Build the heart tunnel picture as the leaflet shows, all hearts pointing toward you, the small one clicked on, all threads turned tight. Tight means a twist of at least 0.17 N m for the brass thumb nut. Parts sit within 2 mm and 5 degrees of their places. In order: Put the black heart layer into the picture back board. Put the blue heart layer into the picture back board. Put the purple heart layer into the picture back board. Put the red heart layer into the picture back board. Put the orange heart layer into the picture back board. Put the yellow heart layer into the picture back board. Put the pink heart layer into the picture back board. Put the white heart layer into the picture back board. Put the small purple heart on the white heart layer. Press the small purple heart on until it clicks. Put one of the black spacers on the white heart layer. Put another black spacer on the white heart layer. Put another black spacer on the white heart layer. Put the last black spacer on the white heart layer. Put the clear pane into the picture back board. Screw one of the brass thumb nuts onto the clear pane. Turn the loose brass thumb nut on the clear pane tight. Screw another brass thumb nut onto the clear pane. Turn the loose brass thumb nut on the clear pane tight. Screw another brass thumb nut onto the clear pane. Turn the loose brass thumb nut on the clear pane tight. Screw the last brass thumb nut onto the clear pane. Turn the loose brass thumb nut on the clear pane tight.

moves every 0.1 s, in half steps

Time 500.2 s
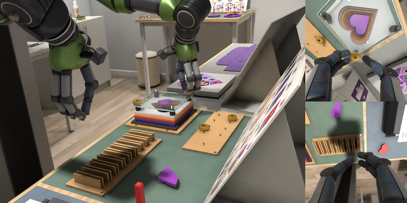C522 R459563404500600500450500413007t500487645i512511646m488511646e378508437 L519585487504600497457505590029t500524645i512477646m488478646e454505519

L492498501483352491500
L492500501484352495500
L496498498494352506500
L500498496501352518500
L502498496501352522500
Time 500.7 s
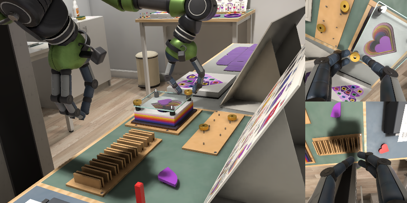C522 R459563404500600500450500413007t500487645i512511646m488511646e378508437 L518585486507600499400507505029t500524645i512477646m488478646e456505521

L502498496499352516500
L500498498497352508500
L498498500498352502500
L496498500498352500500
L498498500498352500500
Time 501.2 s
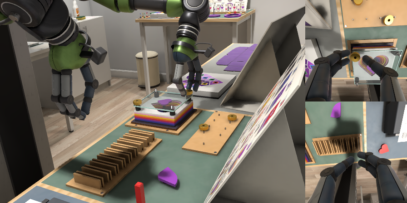C522 R459563404500600500450500413007t500487645i512511646m488511646e378508437 L519585486501600503448503415029t500524645i512477646m488478646e450507526

L500500500498352500500
L502502500498352498500
L502502500498358498500
L502500502500366496500
L502500502500378496500
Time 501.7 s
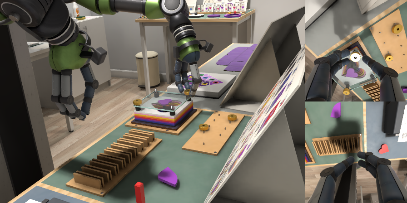C522 R459563404500600500450500413007t500487645i512511646m488511646e378508437 L519586486497600502547503412029t500524645i512477646m488478646e436508531

L500500502500394494500
L500500502498418494500
L500498500498450496500
hold
hold
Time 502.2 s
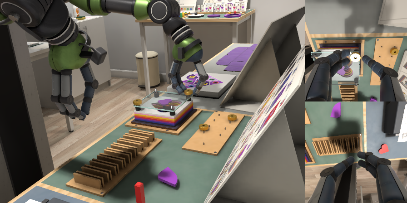C522 R459563404500600500450500413007t500487645i512511646m488511646e378508437 L519586486498600501581502442029t500524645i512477646m488478646e431508533

hold
hold
L498500502t500495500i500505500m500505500
L498500502502504500500t500488500i500511500m500511500
L500500502502524500500i500511500
L500498502500550500500t500498499i500501500m500501500
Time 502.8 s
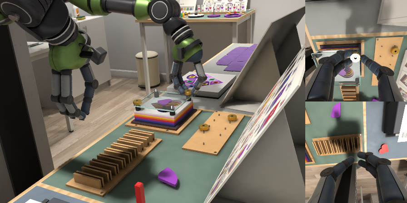C522 R459563404500600500450500413007t500487645i512511646m488511646e378508437 L519586486499600502577502436017t500518647i512483647m488484647e431508533

L498498500500580500500t500493495i500504497m500504497
L498498500500602500500t500487493i500509496m500509496
L498498498500622500500t500486494i500509496m500509496
L498496498498636500500t500486494i500511496m500510496
L496496500498644500500t500486495
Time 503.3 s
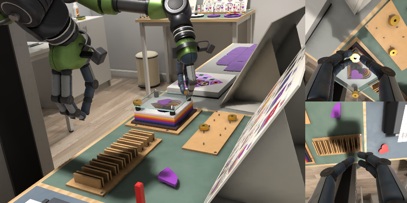C522 R459563404500600500450500413007t500487645i512511646m488511646e378508437 L519586486500600503508503400015t500517644i512484646m488485646e437508530

L496496500498648502500
L496496500500648502500
L498496502500648502500
L498496502500648502500
L498496504502648504500
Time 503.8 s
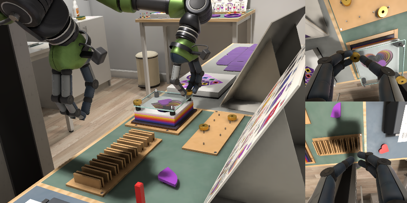C522 R459563404500600500450500413007t500487645i512511646m488511646e378508437 L519586486504600501417503445015t500516644i512483646m488485645e452506525

L496496504502648496500
L496496506501648484500
L496496506501648482500
L496496506503648486500
L500496504510650497500
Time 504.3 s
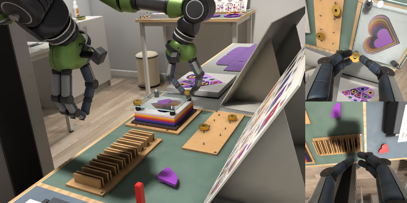C522 R459563404500600500450500413007t500487645i512511646m488511646e378508437 L518586487510599494412512547015t500515644i512483646m488484646e454506521

L502496502515650509500
L504496500519650511500
L504496500516648507500
L504496502508648503500
L502496502504648500500
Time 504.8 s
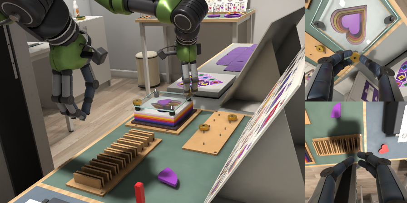C522 R459563404500600500450500413007t500487645i512511646m488511646e378508437 L519586487499600497499503600015t500516644i512483646m488484646e453506519

L502496502502650498500
L502496502502650496500
L502496500500650496500
L502496498500648496500
L500496498500644496500
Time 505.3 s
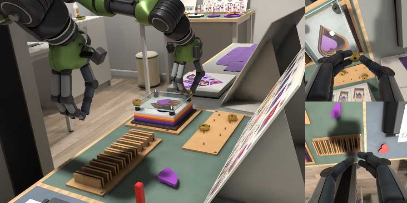C522 R459563404500600500450500413007t500487645i512511646m488511646e378508437 L519586487496600499588504548015t500516644i512483646m488484646e440508528

L500498498500636496500
L500498498498624496500
L500498500498606496500
L498498500496582496500t500488495i500512495
L500498502498550496500
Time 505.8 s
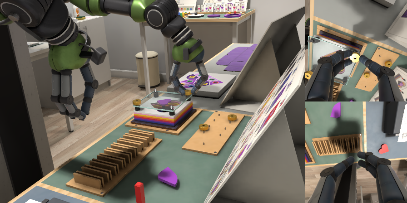C522 R459563404500600500450500413007t500487645i512511646m488511646e378508437 L519586486497600501596503471015t500516644i512483646m488484646e432508533

L500498502498524496500
hold
Lt500491497i500510497m500508498
Li500509497m500507498
hold
L500498502500498500500t500496499i500504499m500504499
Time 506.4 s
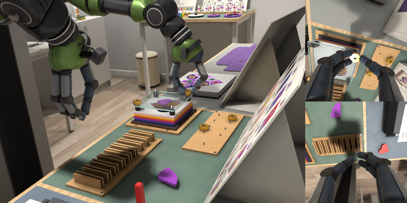C522 R459563404500600500450500413007t500487645i512511646m488511646e378508437 L519586486499600501594502465015t500516645i512483646m488484646e431508534

L500498502500494500500t500500499i500500499m500500499
L500498502500480500500t500501500i500498500m500498500
L500496502500462500500t500502500i500498500m500497500
L500496502500434500500t500503500i500497500m500497500
L500496502500406500500t500503500
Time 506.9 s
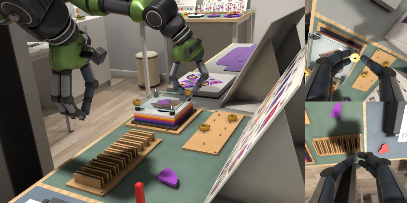C522 R459563404500600500450500413007t500487645i512511646m488511646e378508437 L519586487498600501600502490022t500520645i512480646m488480646e432508533

L500496502500384500500t500503500
L500496502500368498500t500503500i500499500m500498500
L500496502500360498500i500499500
L500496504500354498500t500502501m500498501
L498496504500352500500i500499501
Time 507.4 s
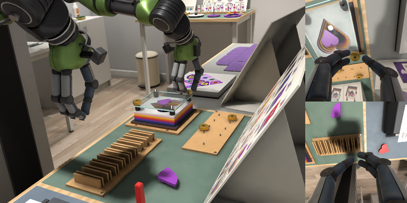C522 R459563404500600500450500413007t500487645i512511646m488511646e378508437 L520586487499600498564502577028t500523645i512478646m488478646e441508527

L496496502502352500500
L494498502502352502500
L494498502500352502500
L494498502496352500500
L492498501488352495500
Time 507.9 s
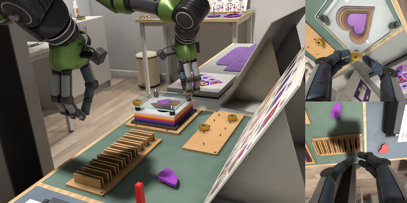C522 R459563404500600500450500413007t500487645i512511646m488511646e378508437 L519585487504600497463504593030t500524646i512477647m488477647e454506519

L492498501483352491500
L492498501484352493500
L494498500490352501500
L498498496499352514500
L500498496501352520500
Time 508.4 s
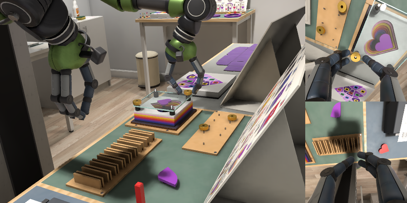C522 R459563404500600500450500413007t500487645i512511646m488511646e378508437 L518585487508600498401509511029t500524646i512477647m488477647e455506521

L502498496501352518500
L500500498497352510500
L498498498498352504500
L496498500498352500500
L498498500498352500500
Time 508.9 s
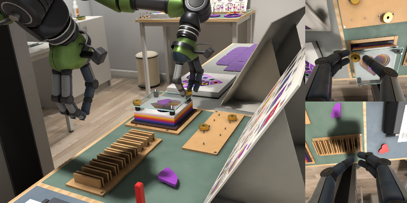C522 R459563404500600500450500413007t500487645i512511646m488511646e378508437 L519585486501600503443503418029t500524646i512477647m488477647e451507526

L500500500498352498500
L502500500498352498500
L502502500498356498500
L502502502498362496500
L502502502500372496500
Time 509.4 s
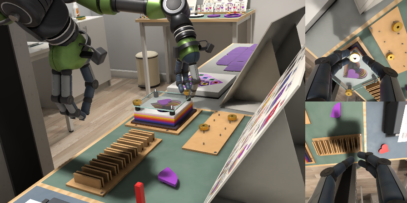C522 R459563404500600500450500413007t500487645i512511646m488511646e378508437 L519586486497600503542503409029t500524646i512477647m488477647e436508531

L500500502500390494500
L500498502498410494500
L500498500498442496500
hold
L500500500500490498500
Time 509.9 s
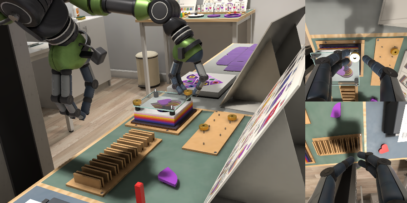C522 R459563404500600500450500413007t500487645i512511646m488511646e378508437 L520586486498600501581502441029t500524646i512477647m488477647e431508533

hold
hold
L498498502
Lt500492500i500508500m500508500
L496498504t500497499i500502499m500502499
L496498504500510502500t500493497i500506498m500506498
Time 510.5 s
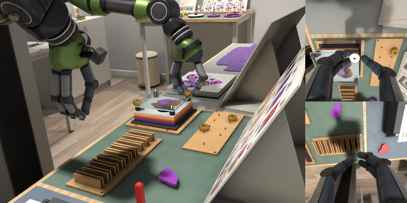C522 R459563404500600500450500413007t500487645i512511646m488511646e378508437 L519586486499600501581502442021t500519646i512481647m488481647e431508533

L498498504500532502500t500495500i500506500m500505500
L498498502500562500500t500500501i500504501m500503501
L498498500500590500500i500499501m500499501
L496498498500612500500t500495497i500503498m500503498
L498498498500628500500t500487494i500508496m500507496
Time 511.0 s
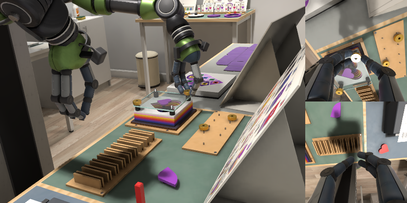C522 R459563404500600500450500413007t500487645i512511646m488511646e378508437 L519586487499600503548503412018t500519646i512484647m488483647e434508532

L496498498498638500500t500486494i500509496m500509496
L496498500498646500500t500489496i500507497m500506498
L494496502498648502500t500488496i500508497m500507498
L494496502500648502500t500487495i500509497m500508497
L494496504500648502500t500486495m500509497
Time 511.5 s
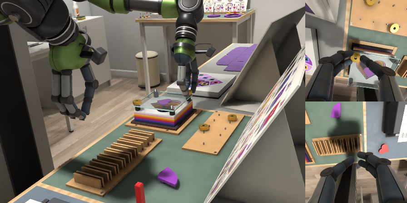C522 R459563404500600500450500413007t500487645i512511646m488511646e378508437 L519586486502600502448503414015t500517644i512485646m488485646e447507527

L496496504500648502500i500510497m500510497
L496496506502648502500
L496496506503648492500
L493496508499646482500
L495496508499646482500
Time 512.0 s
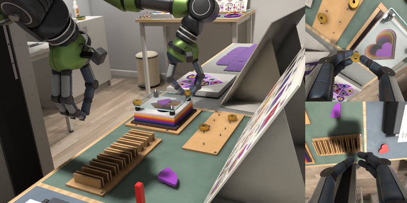C522 R459563404500600500450500413007t500487645i512511646m488511646e378508437 L518586487507600498400508505015t500517644i512485646m488485646e456505522

L497496508503648490500
L502496506512648503500i500512495m500510496
L504496504517648513500
L504498502517648511500
L504498502512648507500
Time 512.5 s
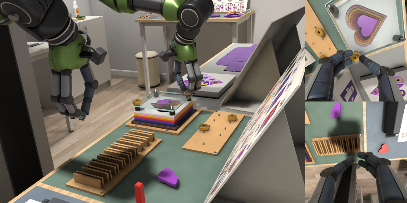C522 R459563404500600500450500413007t500487645i512511646m488511646e378508437 L519586487502600496457504590014t500516644i512484647m488484646e455505519

L504498502506648502500
L502498502502648500500
L502498502502648498500
L502498502500648498500
L502498500500648498500
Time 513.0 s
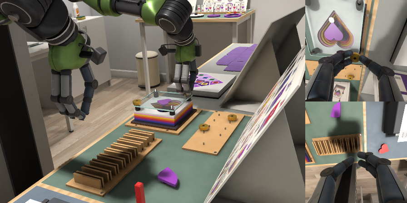C522 R459563404500600500450500413007t500487645i512511646m488511646e378508437 L519586487498600498559503581014t500516644i512484646m488484646e444507525

L500498500500646498500
L500498500500640498500
L498498500498632498500
L498498500498616498500
L498498500498598498500
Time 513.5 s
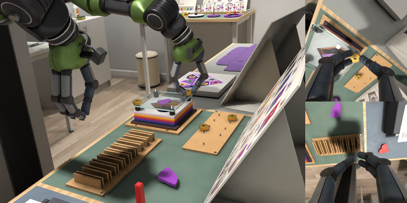C522 R459563404500600500450500413007t500487645i512511646m488511646e378508437 L519586487497600501600503495014t500516644i512485646m488484646e433508533

L498498500498568498500
L498498502496538498500
hold
hold
Li500510496m500511495
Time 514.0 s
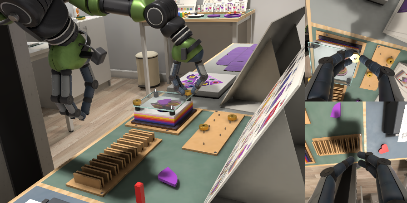C522 R459563404500600500450500413007t500487645i512511646m488511646e378508437 L519586487499600501593502464014t500516644i512485646m488484646e431508534

hold
hold
L498498502500496502500t500491496i500507497m500508497
L498498502500490502500t500497499i500502499m500502499
L498498502500472500500t500501500i500499500m500499500
L500496502498452500500t500502500i500498500m500498500
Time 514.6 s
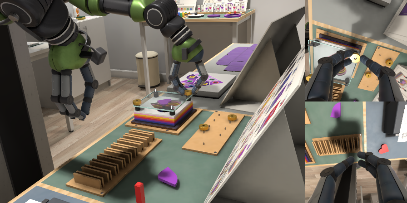C522 R459563404500600500450500413007t500487645i512511646m488511646e378508437 L519586487499600502596502472018t500518645i512484646m488482646e431508534

L498496502498422500500t500503500i500497500m500497500
L500496502498398500500t500503500i500496500m500497500
L500496504500378500500t500503500
L500496504500366500500
L500496502500358500500t500502500i500498500m500499500
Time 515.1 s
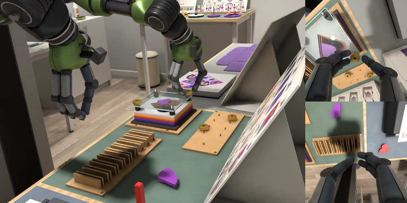C522 R459563404500600500450500413007t500487645i512511646m488511646e378508437 L519586488498600498587503549025t500522645i512480646m488479646e437508530

L498496502502352498500i500498500m500498500
L498496502502350500500t500502501m500498501
L496498504502352500500
L494498502502352502500
L494498502500352502500i500499500
